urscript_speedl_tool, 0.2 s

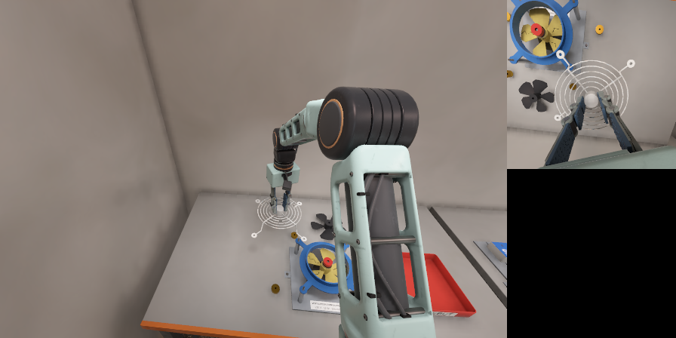R 98 569 550, 1 100 -2, -96 0 -29, 31. Base. Camera 1575, 0 59 81, 100 0 0

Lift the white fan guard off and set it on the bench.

speedl(in_tool([-0.237, 0.119, 0.069, 0.00, 0.00, 0.00]), a=5)
rq_move(210)
set_base([0.000, 0.000, 0.00])
